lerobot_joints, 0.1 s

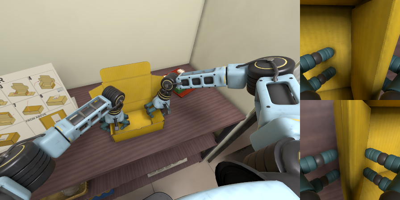R joints 93 57 -117 99 -79 54 132, 471 -227 23, 4 28 -96, 13 95 28, 36, tips 19 -24 110, 19 28 113, -19 29 113, -19 -24 109. L joints 64 -2 -79 59 -124 95 142, 498 -9 7, 3 17 -98, 13 98 18, 46, tips 19 31 115, 19 -31 115, -19 -31 115, -19 31 115. Torso joints 677. Base. Camera 119 -32 577, 62 -29 -73, -42 -91 0
{"right_j1.pos": 93.0, "right_j2.pos": 56.9, "right_j3.pos": -117.3, "right_j4.pos": 98.6, "right_j5.pos": -78.8, "right_j6.pos": 53.7, "right_j7.pos": 132.4, "right_grip.pos": 33, "right_thumb_x.pos": 18.5, "right_thumb_y.pos": -24.2, "right_thumb_z.pos": 109.7, "right_index_x.pos": 18.6, "right_index_y.pos": 28.4, "right_index_z.pos": 112.6, "right_middle_x.pos": -18.6, "right_middle_y.pos": 28.8, "right_middle_z.pos": 113.0, "right_ring_x.pos": -18.6, "right_ring_y.pos": -23.9, "right_ring_z.pos": 109.2, "left_j1.pos": 64.5, "left_j2.pos": -2.0, "left_j3.pos": -78.5, "left_j4.pos": 59.2, "left_j5.pos": -124.4, "left_j6.pos": 94.8, "left_j7.pos": 141.6, "left_grip.pos": 41, "left_thumb_x.pos": 18.7, "left_thumb_y.pos": 31.1, "left_thumb_z.pos": 114.9, "left_index_x.pos": 18.6, "left_index_y.pos": -31.1, "left_index_z.pos": 114.9, "left_middle_x.pos": -18.6, "left_middle_y.pos": -31.3, "left_middle_z.pos": 115.0, "left_ring_x.pos": -18.6, "left_ring_y.pos": 31.0, "left_ring_z.pos": 114.8, "t1.pos": 676.6, "forward.pos": 0.0, "left.pos": 0.0, "turn_left.pos": 0.0}

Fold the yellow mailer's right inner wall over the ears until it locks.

{"right_j1.pos": 94.2, "right_j2.pos": 54.0, "right_j3.pos": -118.8, "right_j4.pos": 97.9, "right_j5.pos": -82.4, "right_j6.pos": 56.3, "right_j7.pos": 136.8, "right_grip.pos": 30, "right_thumb_x.pos": 18.5, "right_thumb_y.pos": -19.7, "right_thumb_z.pos": 109.1, "right_index_x.pos": 18.6, "right_index_y.pos": 28.7, "right_index_z.pos": 112.6, "right_middle_x.pos": -18.6, "right_middle_y.pos": 28.9, "right_middle_z.pos": 113.1, "right_ring_x.pos": -18.6, "right_ring_y.pos": -18.8, "right_ring_z.pos": 109.2, "left_j1.pos": 64.1, "left_j2.pos": -4.5, "left_j3.pos": -80.0, "left_j4.pos": 54.7, "left_j5.pos": -125.3, "left_j6.pos": 94.0, "left_j7.pos": 141.1, "left_grip.pos": 53, "left_thumb_x.pos": 18.7, "left_thumb_y.pos": 31.2, "left_thumb_z.pos": 114.9, "left_index_x.pos": 18.6, "left_index_y.pos": -53.0, "left_index_z.pos": 119.8, "left_middle_x.pos": -18.6, "left_middle_y.pos": -51.5, "left_middle_z.pos": 119.3, "left_ring_x.pos": -18.6, "left_ring_y.pos": 31.8, "left_ring_z.pos": 114.6, "t1.pos": 675.3, "forward.pos": 0.0, "left.pos": 0.0, "turn_left.pos": 0.0}
